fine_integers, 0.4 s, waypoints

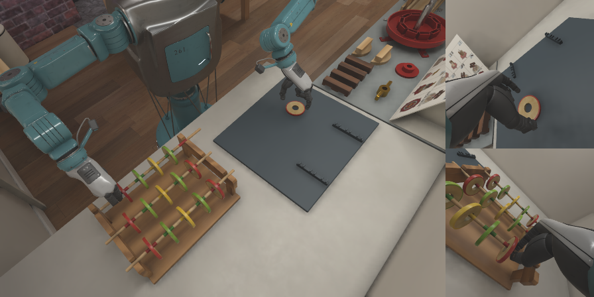R 552 -491 105, 0 0 -100, 99 12 0, 0, tips 16 36 125, 17 54 126, 6 45 67. L 597 131 53, 0 -1 -100, -95 -31 0, 49, tips 15 -3 124, 15 -90 125, 7 -44 74. Base. Camera 979 -421 742, -47 30 -83, 62 78 -7
55157,-49137,10457,-20837,-23504,-19,0,1565,3575,12455,1666,5407,12569,648,4452,6674,59652,13107,5281,25414,-18381,91,4880,1492,-317,12444,1482,-9019,12537,656,-4375,7399,0,0,0

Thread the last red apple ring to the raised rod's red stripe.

55148,-49113,10460,-20844,-23497,-11,20,1597,4230,12256,1753,4853,12409,649,4452,6662,59778,13895,4683,25474,-18422,41,4918,1503,-368,12438,1487,-9001,12535,658,-4377,7411,14,-9,-2
